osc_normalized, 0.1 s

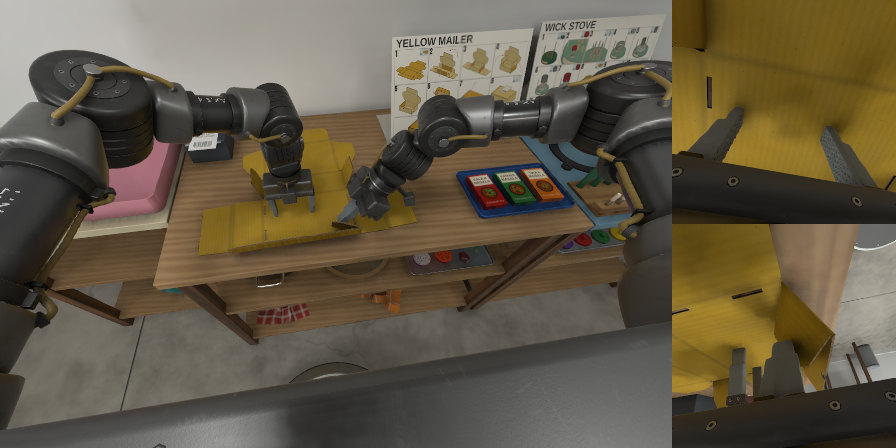R 491 -81 60, -2 57 -82, -100 -4 0, 0. L 569 39 15, 1 0 -100, 0 -100 0, 85. Base. Head -8 55. Camera 120 -10 573, 57 -8 -82, -14 -99 0

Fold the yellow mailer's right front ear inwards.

[0.019, -0.022, 0.009, 0.000, 0.000, 0.000, 1.00, 0.000, 0.000, 0.000, 0.000, 0.000, 0.000, -0.55, 0.000, 0.000, 0.000, 0.000, 0.000]
